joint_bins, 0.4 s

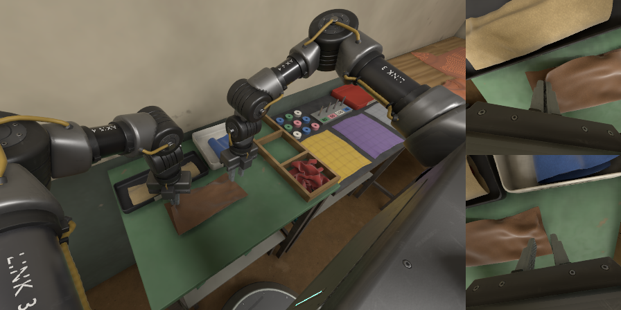R joints 102 15 -118 108 -60 4 3, 477 -109 54, -1 5 -100, -3 -100 -5, 28. L joints 98 10 -116 94 -67 5 -40, 518 97 38, 1 2 -100, -56 -83 -2, 2. Torso joints 753. Base. Camera 161 175 615, 52 -43 -74, -60 -80 5

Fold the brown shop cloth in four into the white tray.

128 128 128 128 128 128 128 66 131 99 115 130 108 108 157 1 128 128 128 128
